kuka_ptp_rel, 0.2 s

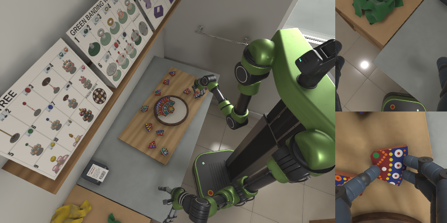R joints 75 -17 113 15 -60 156, 193 -540 40, 0 1 -100, -59 81 1, 31, tips 0 -24 146, 12 25 147, -12 22 147. L joints 15 12 125 48 -105 92, 575 260 315, 57 4 -82, 7 -100 0, 126, tips 0 75 145, 12 -74 147, -12 -74 147. Torso joints 692. Base. Camera 579 374 1357, -8 -51 -86, -99 15 0

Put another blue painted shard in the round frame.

R: PTP_REL {A1 0.03, A2 -0.05, A3 1.29, A4 -0.17, A5 -1.20, A6 0.34}
R: GRIP(16.1)
